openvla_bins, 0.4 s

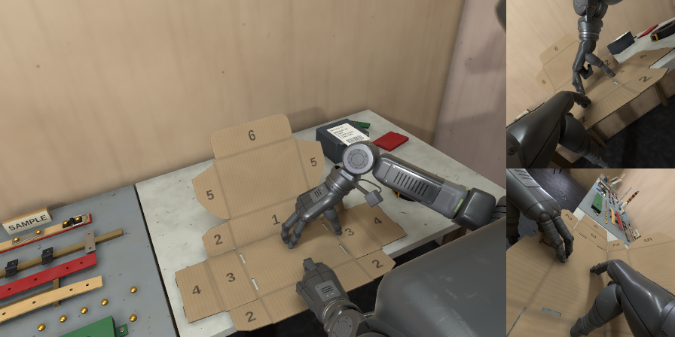R 142 160 863, 7 80 59, -97 18 -14, 96, tips 16 -14 122, 24 105 125, 6 111 124, -10 40 66, -21 39 60. L 144 261 760, 3 50 87, 33 81 -48, 96, tips 15 12 123, 23 -106 124, 7 -105 125, -10 -40 66, -21 -39 59. Base. Camera 658, -10 -81 -58

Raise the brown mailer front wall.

128 128 128 128 128 128 245 127 129 128 128 129 128 128 124 128 128 128 128 128 128 128 128 126 124 129 128 128 242 128 126 128 127 133 128 127 123 127 128 128 128 128 128 128 128 128 128
